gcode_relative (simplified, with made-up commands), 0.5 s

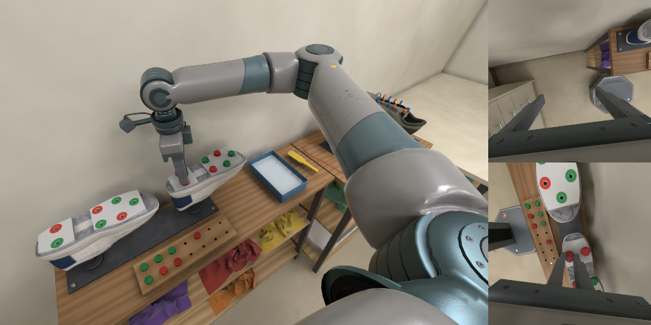R 569 -133 191, 0 0 -100, 94 -35 0, 20. L 427 533 296, 0 0 -100, 0 -100 0, 128. Base. Head -33 44. Camera 124 -44 648, 60 -40 -69, -55 -83 0

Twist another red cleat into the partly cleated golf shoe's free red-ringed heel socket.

T1 G91 G1 X0.2 Y-0.7 Z-2.8 A0.0 B0.0 C0.0 S0.0
